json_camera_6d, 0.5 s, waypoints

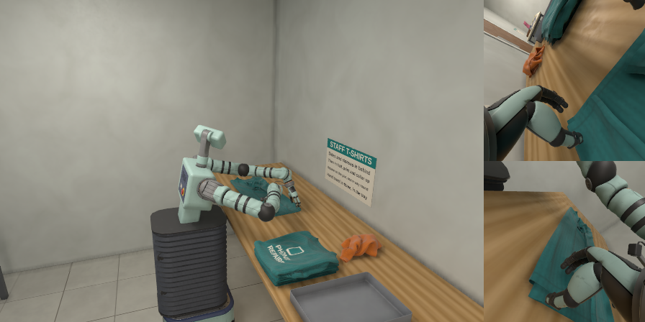R 162 298 2019, 0 93 37, -16 -37 92, 48, tips 13 9 104, 18 70 105, 3 70 105. L 338 275 2083, 19 88 44, -41 -34 85, 49, tips 12 -9 105, 18 -70 106, 3 -70 105. Base. Camera 960, -1 -95 -31
{"right": {"position": [0.162, 0.298, 2.019], "rotation": [-0.987, 0.060, -0.150, -0.162, -0.367, 0.916], "gripper": 0.048, "thumb": [0.013, 0.009, 0.104], "index": [0.018, 0.070, 0.105], "middle": [0.003, 0.070, 0.105]}, "left": {"position": [0.338, 0.275, 2.083], "rotation": [-0.893, 0.342, -0.291, -0.406, -0.338, 0.849], "gripper": 0.049, "thumb": [0.012, -0.009, 0.105], "index": [0.018, -0.070, 0.106], "middle": [0.003, -0.070, 0.105]}, "base": [0.000, 0.000, 0.000]}

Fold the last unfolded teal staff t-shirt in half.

{"right": {"position": [0.165, 0.330, 2.030], "rotation": [-0.983, 0.072, -0.171, -0.186, -0.364, 0.913], "gripper": 0.048, "thumb": [0.013, 0.009, 0.104], "index": [0.018, 0.070, 0.105], "middle": [0.003, 0.070, 0.105]}, "left": {"position": [0.342, 0.307, 2.093], "rotation": [-0.906, 0.333, -0.263, -0.378, -0.352, 0.857], "gripper": 0.048, "thumb": [0.012, -0.009, 0.105], "index": [0.018, -0.070, 0.106], "middle": [0.004, -0.070, 0.105]}, "base": [0.000, 0.000, 0.000]}
